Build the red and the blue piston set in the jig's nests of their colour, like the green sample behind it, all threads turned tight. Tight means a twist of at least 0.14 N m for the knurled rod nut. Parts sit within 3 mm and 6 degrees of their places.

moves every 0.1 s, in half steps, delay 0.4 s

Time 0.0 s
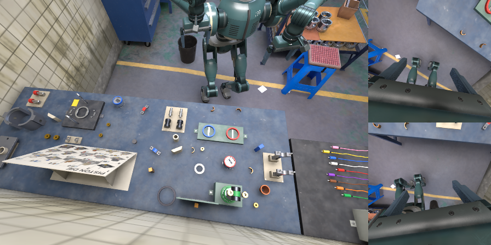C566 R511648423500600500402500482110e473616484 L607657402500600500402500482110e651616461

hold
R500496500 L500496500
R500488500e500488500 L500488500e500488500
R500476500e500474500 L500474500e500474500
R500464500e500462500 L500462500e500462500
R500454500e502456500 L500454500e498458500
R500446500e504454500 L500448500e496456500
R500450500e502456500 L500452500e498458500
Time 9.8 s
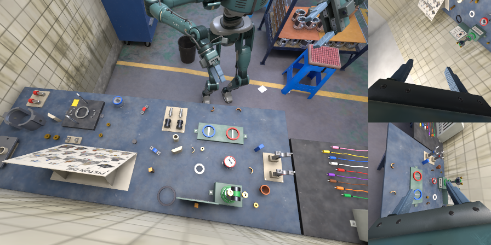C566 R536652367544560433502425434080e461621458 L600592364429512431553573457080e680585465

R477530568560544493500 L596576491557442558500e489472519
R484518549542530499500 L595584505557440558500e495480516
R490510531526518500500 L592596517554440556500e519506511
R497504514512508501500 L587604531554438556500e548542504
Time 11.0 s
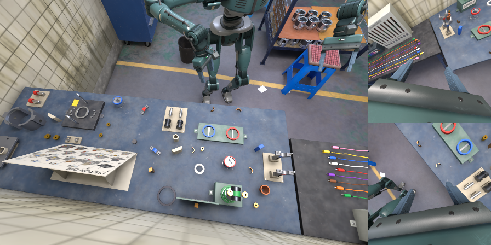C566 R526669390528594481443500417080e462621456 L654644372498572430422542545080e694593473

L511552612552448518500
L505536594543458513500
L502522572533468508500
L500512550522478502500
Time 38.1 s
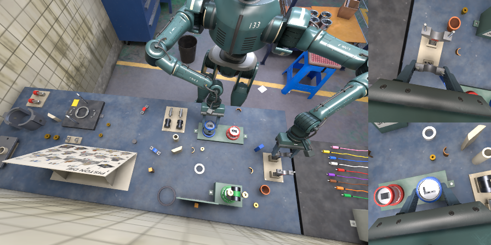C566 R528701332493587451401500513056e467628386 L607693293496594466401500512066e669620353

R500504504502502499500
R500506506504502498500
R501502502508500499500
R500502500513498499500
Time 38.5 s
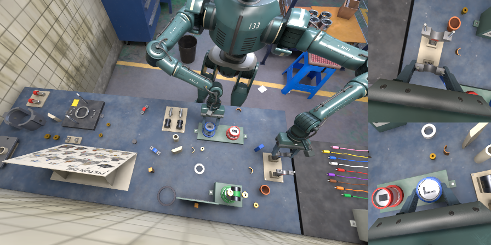C566 R528703331494587452401501514056e468628386 L607693293496594465401500512066e669620353

R498502496514500498500
R498504496514500498500
R501504497514500498500
R501502497512500497500
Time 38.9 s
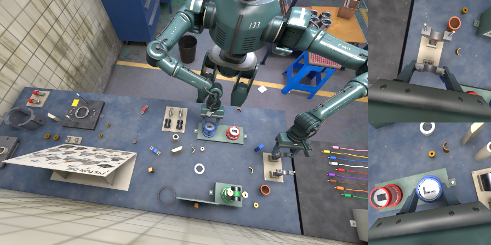C566 R528704332494590456401501514056e468628386 L607693293496594465401500512066e669620353

R499504498
R499508498502500499500
R499508498
R500508500
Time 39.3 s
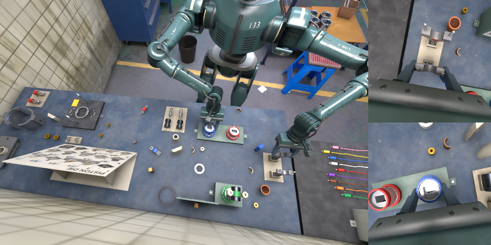C566 R528705331496594466401501514056e470628385 L607693293496594466401500512066e669620353

hold
hold
R500498500
hold
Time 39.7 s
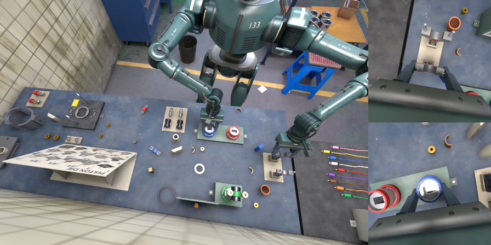C566 R528707331496595468401501514056e470630385 L607693293496594465401500512066e669620353

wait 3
R500500500500500500516 L500476500
R500498500 L500452500
R500482500 L497432499
R497464503 L496420500
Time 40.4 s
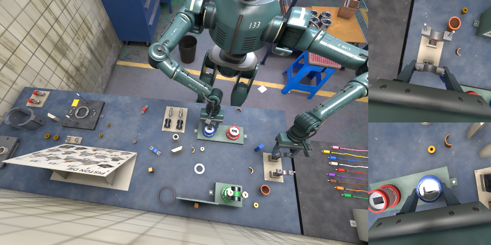C566 R528707331496595468401501514056e470630385 L607693293496594466401500512066e669620353

R489452511 L475414502
R478450524498500501460 L448416506e470464480
R453462549496498502500 L416434517e452458466
R430476572496498502500 L394454530e436456459
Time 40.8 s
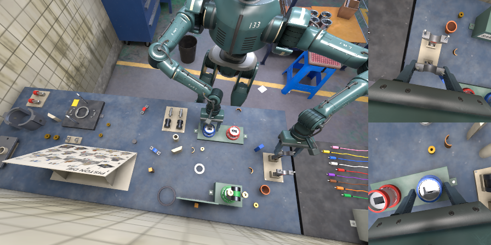C566 R528706331496595468401501514072e470629385 L607685293496594465401500512066e670618354

R416486586494498500500 L382474544
R411490588494498500500e412484596 L380484549
R407488585494498502500e418484607 L381494553
R408490581494500502500e426492616 L384500554501502502500
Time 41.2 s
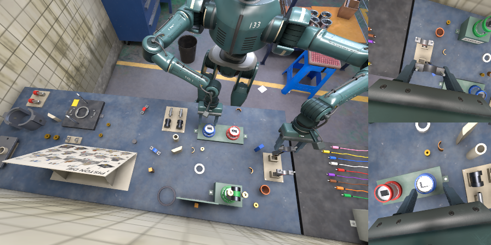C566 R523696336496594466401501514060e463623389 L597668294496594466401500512066e665612351

R417502571494500502500e440504613 L385504558
R429520559496498502500e458514599 L387508561
R455534538498498501500 L389512562
R477540518 L390518564
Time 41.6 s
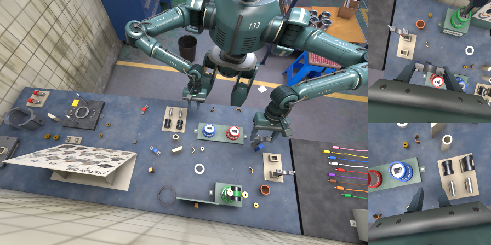C566 R505693354496592462401501512032e445620409 L573665304496594466401501512066e647605342

R493528505 L396524564498502501500e390502495
L408528561e398502503
L435530546e426508504
L463532530e456512503
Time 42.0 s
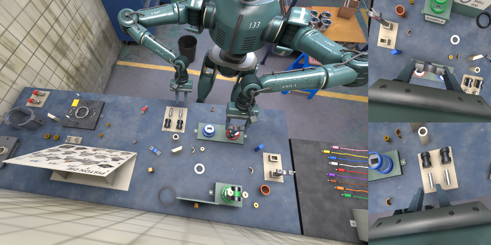C566 R490696366496591458401500511032e435622429 L549667317496594466401500513066e625602336

R500500500 L486520512
L497506503
hold
hold
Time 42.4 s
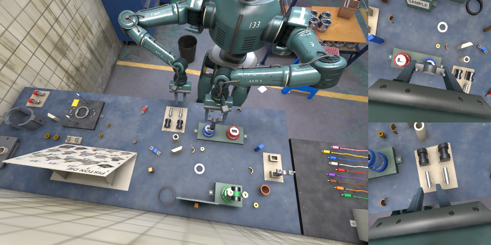C566 R489700367496591458401500511032e435624430 L530673329495594466401500514066e604603336

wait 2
L500500500
L502504499500498500500
L503508501
L503510501502498499500
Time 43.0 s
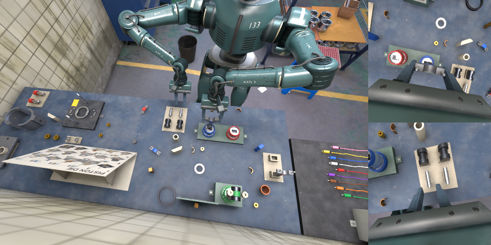C566 R489700367495591459401500511032e435624430 L528676331495594466401500514066e601604336

L503510501503498501500
L502510499
L502510499
L500510500
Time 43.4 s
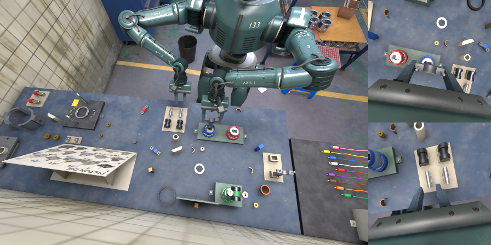C566 R489700367495591459401500511032e435624430 L528677331496594466401500513066e601605336

L501510502
L501510502
L500510500
L500510500
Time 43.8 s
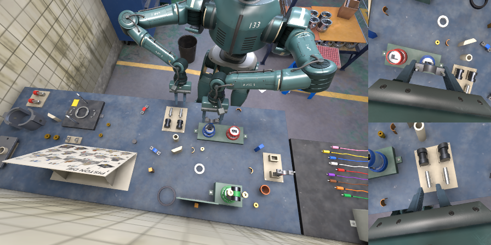C566 R489700367495591459401500511032e435624430 L528680330495594467401499512066e602606335

L500510500
L501510502
L501510502
L500510500
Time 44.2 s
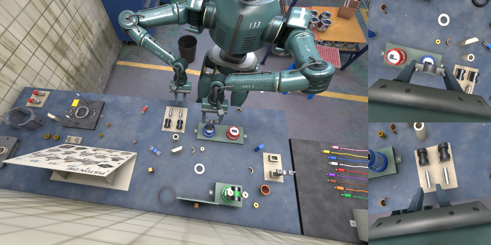C566 R489700367495591459401500511032e435624430 L528683330495594467401499512066e601608335

L500510500
L500510500
L500510500
L500506500
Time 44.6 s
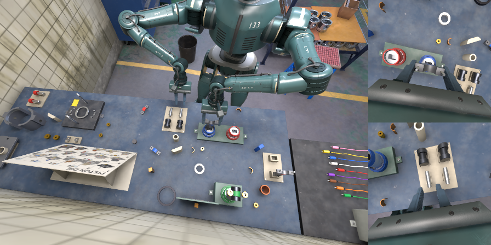C566 R489700367495591459401500511032e435624430 L529685331495594467401499512066e601609335

L500498500
hold
hold
hold
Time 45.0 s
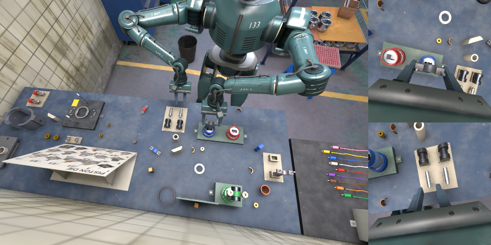C566 R489700367495591459401500511032e435624430 L528687331495594467401499512066e600610334

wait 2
R504518498500502500500
R505536496498504501500
R505552496498504501500
R504556498
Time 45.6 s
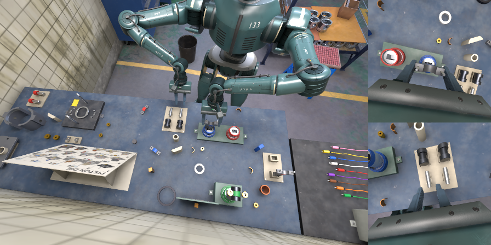C566 R489700367495591459401500511032e435624430 L528687330495594467401499512066e601611334

R502550499499502498500
R502540499
R502524499
R501508502e502500495
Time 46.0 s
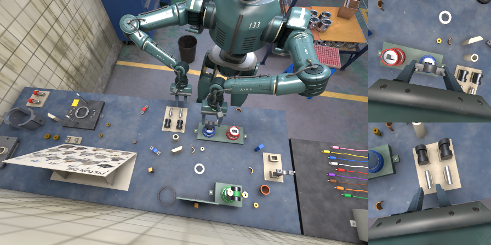C566 R490706366494591458401500513032e435628427 L528687330495594467401499512066e601611334

hold
hold
hold
R498498501500502500468
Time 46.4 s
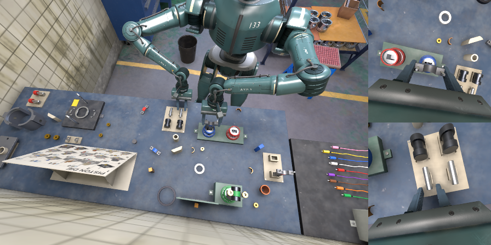C566 R490715366494591458401500514032e436633425 L528687330495594467401499512066e601611334

hold
hold
hold
hold
hold
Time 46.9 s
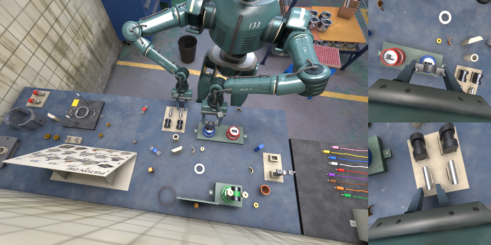C566 R490715366494591458401500515031e436633425 L528687330495594467401499512066e601611334

hold
hold
L500500500500500500520
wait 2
L501500502
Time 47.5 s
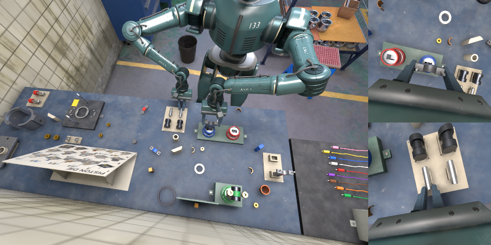C566 R490715366494591458401500515014e436633425 L528687330495594467401499512066e601611334

hold
hold
hold
hold
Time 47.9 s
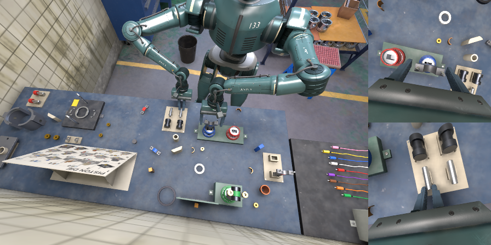C566 R490715366494591458401500515014e436633425 L528687331495594467401499512086e601611334

R501488502 L500490500
R501466502 L500470500
R506440504 L502448499
R518420508499498503500 L503432497
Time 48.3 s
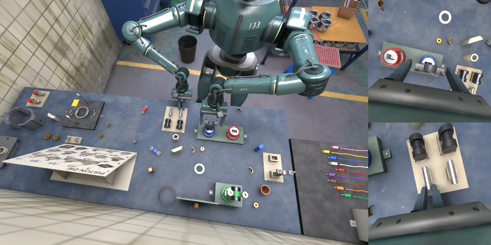C566 R490715366494591458401500515014e436633425 L528687331495594467401499512086e601611334

R546416507e510458472 L519428484e510484503
R582428499e532462424 L548430463e560462504
R610452483502498499500e557476386 L578446442500500500500
R624478471e579498371 L595464431
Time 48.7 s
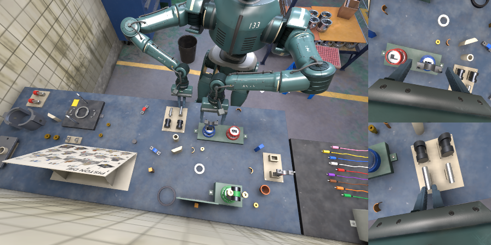C566 R491706367494590458401501515014e436630426 L529679331495594467401499512086e602608335

R620502455500498500500e596514375 L601482424
R612520446500496500500e596524392 L605494423
R587530447e579524424 L605500423
R552538459 L605508425
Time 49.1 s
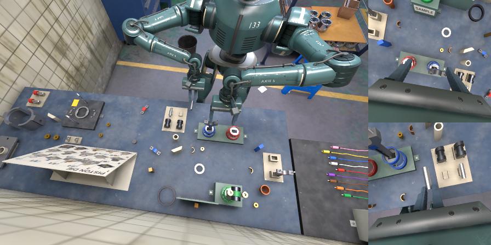C566 R512693365494591458401500513013e446622406 L543666320495594467401499512086e619601336

R522536474 L603514424499498498500
R505516487 L602512422
L604516425e564524524
L604520425e556518525
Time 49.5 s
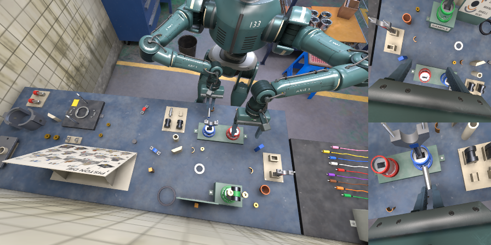C566 R531699355494591459401499512013e463628389 L565666304495594467401499512086e640605339

L602520426
L596524428
L582526441
L560524456
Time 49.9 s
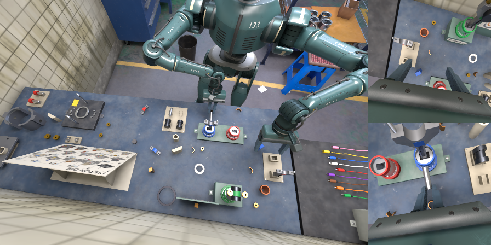C566 R531701353495591458401500512013e464629388 L584668289496594466401500512086e651609342

L533516476
L513508490
hold
hold
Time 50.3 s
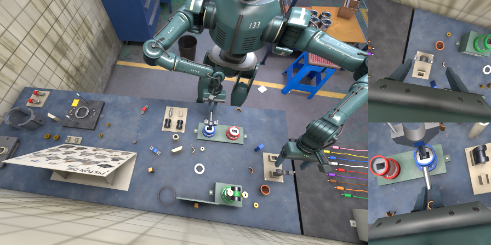C566 R531701353495591458401499512013e464629388 L603673276496594466401500512086e659614346

hold
hold
hold
L498500501
hold
